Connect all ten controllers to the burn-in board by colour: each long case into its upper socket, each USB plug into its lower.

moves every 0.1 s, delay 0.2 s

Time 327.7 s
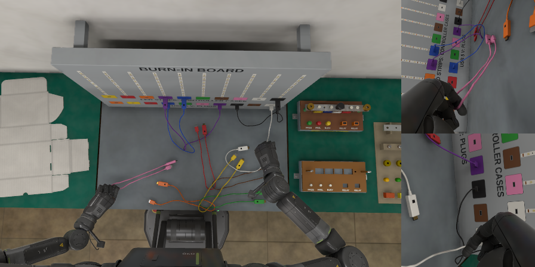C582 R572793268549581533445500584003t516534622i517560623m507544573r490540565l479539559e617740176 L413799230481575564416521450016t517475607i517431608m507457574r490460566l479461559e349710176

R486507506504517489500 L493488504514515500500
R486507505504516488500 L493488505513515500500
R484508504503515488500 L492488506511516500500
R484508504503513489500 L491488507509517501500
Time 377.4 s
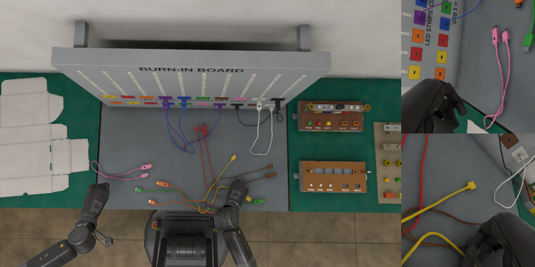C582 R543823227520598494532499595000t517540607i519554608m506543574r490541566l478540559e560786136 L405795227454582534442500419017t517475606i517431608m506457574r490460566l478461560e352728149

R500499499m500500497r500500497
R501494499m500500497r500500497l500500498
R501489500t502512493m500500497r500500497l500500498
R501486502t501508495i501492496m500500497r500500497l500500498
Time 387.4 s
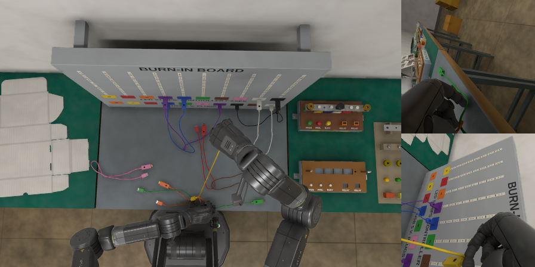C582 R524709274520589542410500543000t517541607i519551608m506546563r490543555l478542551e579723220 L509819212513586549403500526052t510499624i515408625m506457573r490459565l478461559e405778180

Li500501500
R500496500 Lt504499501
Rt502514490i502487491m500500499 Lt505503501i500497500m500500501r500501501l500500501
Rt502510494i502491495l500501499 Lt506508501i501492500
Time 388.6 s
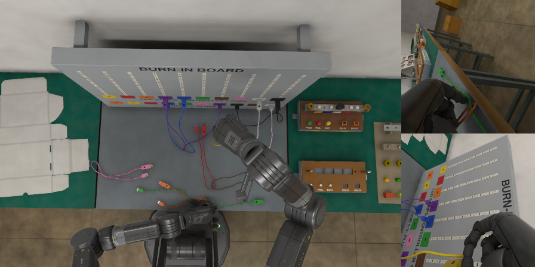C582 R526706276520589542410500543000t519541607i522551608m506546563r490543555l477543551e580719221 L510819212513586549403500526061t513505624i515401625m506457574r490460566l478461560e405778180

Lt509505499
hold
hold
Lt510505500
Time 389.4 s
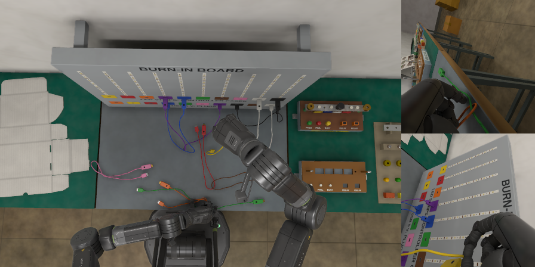C582 R526706276520589542410500543000t519541607i522551608m506546563r490543555l477543551e580719221 L510819212513586549404500526062t514505625i515401625m506457574r490460566l478461560e405778181

Lt510504498
hold
Lt509504498
hold
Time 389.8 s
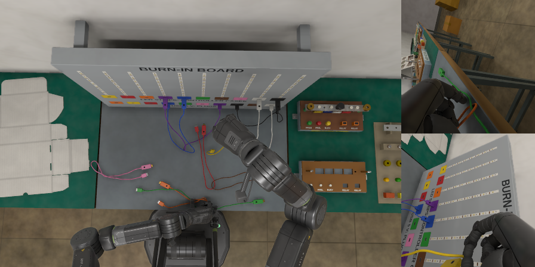C582 R526706276520589542410500543000t519541607i522551608m506546563r490543555l477543551e580719221 L510819212513586549404500526062t515505625i515401625m506457574r490460566l478461560e405778181

hold
R496491496501499500500 L497491497t506498500i500502500
R493482493501498499500 L497478498t502492501i500505500
R489473490502496499500 L498464499499500499500t499491501i500505500
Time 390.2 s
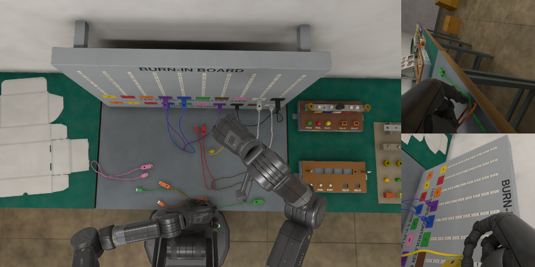C582 R526706276520589542410500543000t519541607i522551608m506546563r490543555l477543551e580719221 L510819212513586549404500526062t515506623i515401625m506457574r490460566l478461560e405778181

R485469488502494499500e497474504 L497455501498500500500t496492500i500505500
R479466486503492499500e496469504 L493450506496501501500i500505499
R472466484503491499500e487471507 L487448513494501502500t499491501i500508501l501500499
R460472482504489499500e476479511 L476455524493501502500t500500499i500501499l501500500
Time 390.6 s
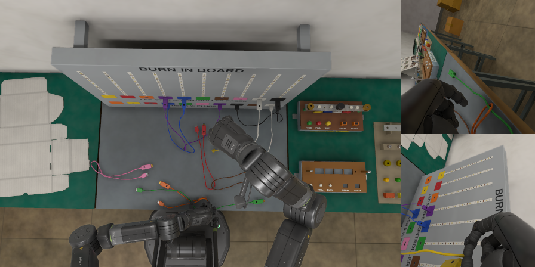C582 R522697274519587545408500538000t519541607i522551608m506546563r490543555l477543551e578713222 L509808212513587547404500526051t516498624i515407625m506457574r490460566l478461560e405776184

R451479483505487499500e472485510 L468465532493502502500t498501499
R444489484506486498500 L461476539493502502500
R443495485506485499500 L460482540494502502500t499502499
R443498484507484499500 L460484541494502501500t501501500
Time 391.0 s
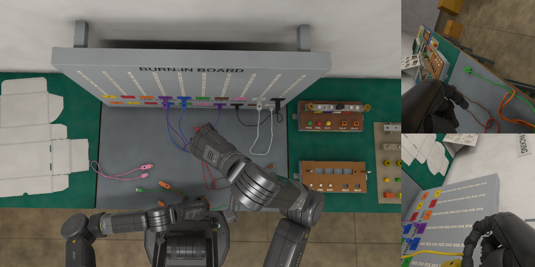C582 R508686268513585552403500525000t519541607i522551608m506546563r490543555l477543551e571703226 L501791220512591540404500528045t515494624i515411625m506457574r490460566l479461559e400767196

R444499485507484500500e473494506 L461484540495502501500
R445500490507484500500e481487503 L461484541497503501500
R446502497506484501500t500511493i499491494l501499500e483486502 L461484541499503501500
R448506509506484501500t501513492i500489493e477496503 L460485541501503500500
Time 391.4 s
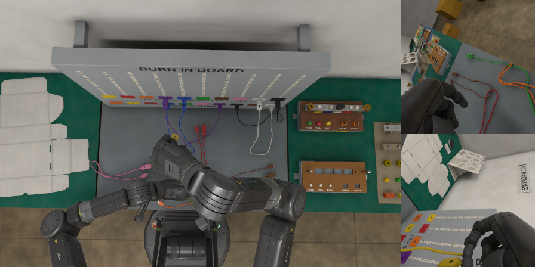C582 R482685262502579561400501502000t519541607i522551608m506546563r490543555l477543551e557699229 L483783238511594531405501531047t515496623i515410624m506457574r490460566l479461559e387753201

R451508521506484502500t501514491i500488492e471504504 L460485541503502499500
R459511532506485502500t502516489i502486490 L459487538505502499500
R467511537506487502500t503518488i503485489 L457486535507502498500
R474511537505489502500t503519486i503483487 L452490526510503497500
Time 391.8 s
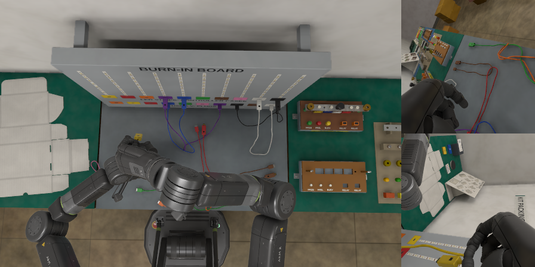C582 R463687265489574566401501483000t517541607i520551608m506546563r490543555l478542551e550698230 L469779252513594532406501535047t515496623i515410624m506457574r490460566l479461559e383747201

R477510534504490502500i504483487 L447495515512503496500
R480508529503492502500e480495499 L444501501513502495500
R482507525503494501500e485486498 L445505490514502494500
R486505522503495501500e488485497 L445508482515502494500
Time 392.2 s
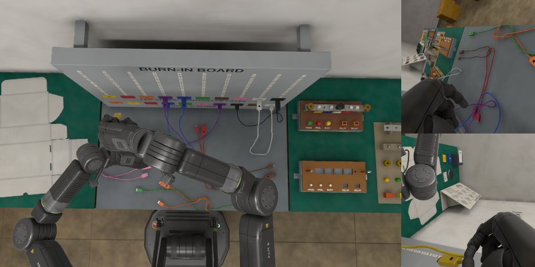C582 R451691280477570567406500467000t517542607i519551608m506546563r490543555l478542551e539701230 L450775264518589542407500538047t515496623i515410624m506457574r490460566l479461559e375743195

R488503518502496501500e484488497 L446508480516502494500
R491503515501497501500t503517488i503485489e486491496 L447510481515502494500
R493504511501498501500t502513491i502488492m500500499e489493497 L447510481514503494500
R501508501t502509494i502492495l500501499e506499500 L448509482513502495500
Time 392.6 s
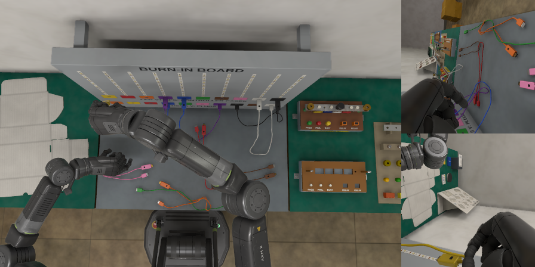C582 R443694289471568567408500460000t517541607i519551608m506546563r490543555l478542551e534696229 L428777259526577558408501540047t515496623i515410624m506457574r490460566l479461559e361740175

R509517490e521507504 L451508482511502495500
R516525480e534517505 L460506485509501496500
R520532475499499500500l501499501e537523504 L470505488506501498500e497496483
R523538470t502511493i502491494m500500501 L483503493504501499500
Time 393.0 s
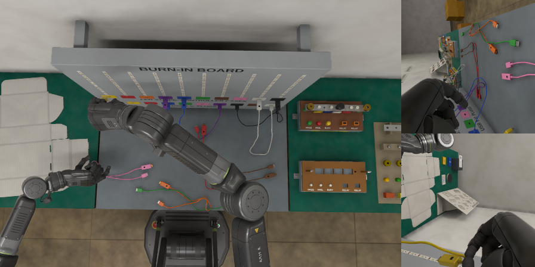C582 R442698291469567568409500459000t517541607i519551608m507546562r490543555l478542550e535695229 L408781253533564570410501543047t515496623i515410624m506457574r490460566l479461559e354732159

R524541468498499499500
R524544467498499499500 L500499499500500500500
R525543467498498499500t502513492i502489493e535533493
R526544467498498499500t502512493e533532491
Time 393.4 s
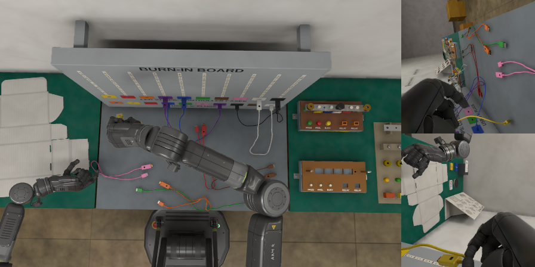C582 R450712280469568567409500458000t517541607i519551608m507545562r490543555l478542551e552705230 L399782250536558573410500544047t515496623i515410624m506457574r490460566l479461559e353731154

R526543467t502513492e533531488
R525543467498499499500t502515490i502487491
R524544467497498499500t502514491i502488492
R522544468t501511493i501491494m500500499
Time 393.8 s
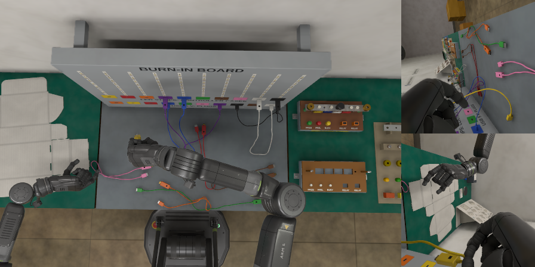C582 R460730268468569565410500456000t518541607i520551608m507546563r490543555l478542551e566718227 L399782250535559573410500544047t515496623i515410624m506457574r490460566l479461559e353731154

R521546468498498499500t501510494
R518546467498498499500
R515548467497498498500
R509549470m500500501
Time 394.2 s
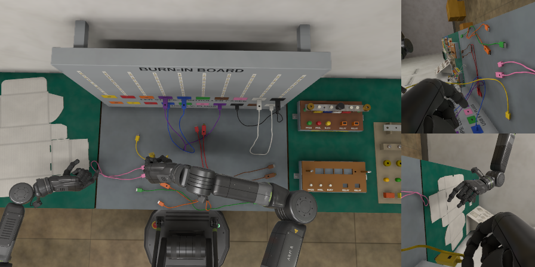C582 R468747255468571562411500454000t518541607i520551608m507546562r490543555l478542551e577729220 L399782250535559573410500544047t515496623i515410624m506457574r490460566l479461559e353731154

R503552476498499498500
R492553487497498499500
R481550500497498499500
R471543514498498499500
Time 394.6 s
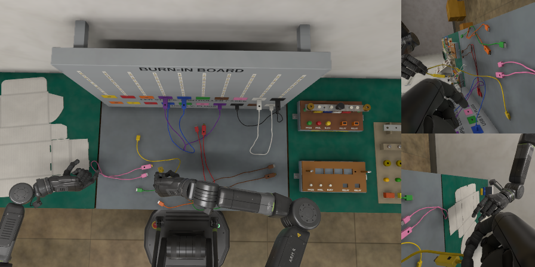C582 R472767243468574560412500453000t518541607i521551608m507546563r490543555l478542551e583739212 L399782250535559573410500544047t515496623i515410624m506457574r490460566l479461559e353731154

R465537524498499499500t501512493i501490493
R462531533498499499500t501514491i501488492
R462526537498499499500t502515490i502486491
R463521539499498499500t503517488i504485489e448494517
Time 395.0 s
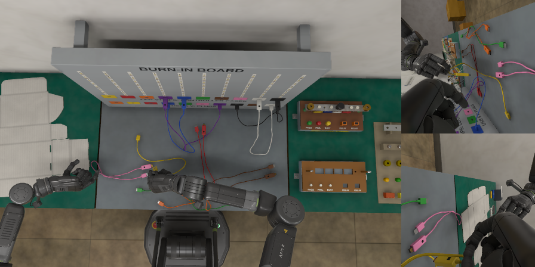C582 R462785247468576556413500450000t518541607i520551608m507546563r490543555l478542551e572747214 L399782250535559573410500543047t515496623i515410624m506457574r490460566l479461559e353731154

R463519540499498499500t503519487i504484488e444493514
R462516542499499499500t503519486i504483487e438495509 L501499499
R463515540498499500500e433496504
R468511534499499500500e438491501
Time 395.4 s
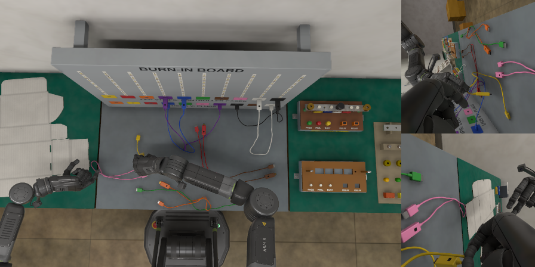C582 R447796262468578553414500448000t517541607i519551608m507546563r490543555l478542551e552747220 L399782250535559573410500543047t515496623i515410624m506457574r490460566l479461559e353731154

R474508528e442487499
R479507524e443487494
R487514514500500500500
R495525502
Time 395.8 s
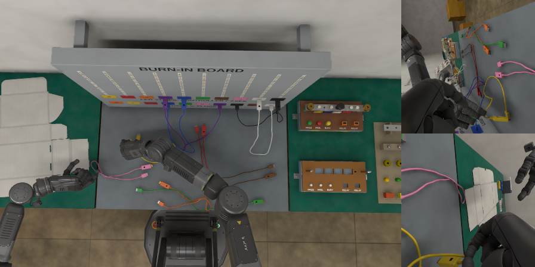C582 R433802275468580551415500447000t517541607i519552608m507546563r490543555l478542551e528744220 L399782250535559573410500543047t515496623i515410624m506457574r490460566l479461559e353731154

R505531491499499499500t503519487
R510529486t502515490i503487491m500500499l500501500
R511524486t502510494i502491494l500501499
R510522488
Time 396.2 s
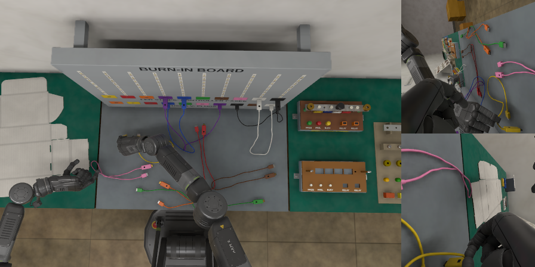C582 R430810278468580550415500447000t517541607i519552608m507546563r490543555l478542551e514744215 L399782250535559573410500543047t515496623i515410624m506457574r490460566l479461559e353731154

R507517490
R506513493l501499501
R503507495m500500501
R502502497
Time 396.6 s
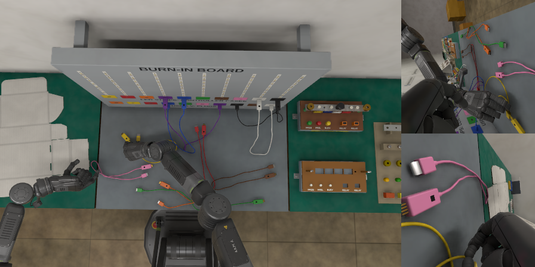C582 R434820274468581550416500446000t517541607i519552609m507546562r490543555l478542550e518750213 L399782250535559573410500544047t515496623i515410624m506457574r490460566l479461559e353731154

hold
hold
hold
hold
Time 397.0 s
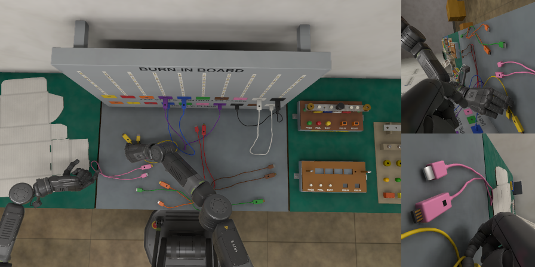C582 R434822272468581550416500446000t517541607i519552609m507545563r490543555l478542551e518752213 L399782250535559573410500543047t515496623i515410624m506457574r490460566l479461559e353731154

hold
R502498499 L502499498
R503498499
hold
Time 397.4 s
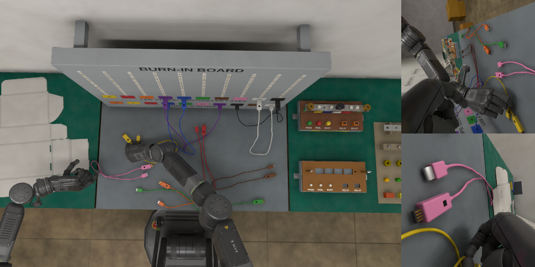C582 R434822272468581550416500446000t517541607i519552609m507545563r490543555l478542551e518752213 L399782250535559573410500544047t515496623i515410624m506457574r490460566l479461559e353731154

L502498499
hold
hold
hold
Lt500503501i499497501
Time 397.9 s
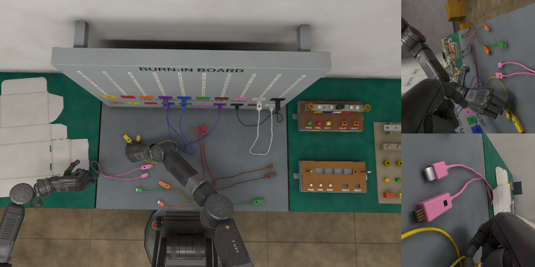C582 R435822272468581550416500446000t517541607i519552609m507545563r490543555l478542551e519752213 L400782249535559573410500543048t515496623i515410624m506457574r490460566l479461559e353731154

Lt500508501i499491501
Lt500512500i500488500
Lt501512499i501489498
hold
Lt500504499i500497499
hold
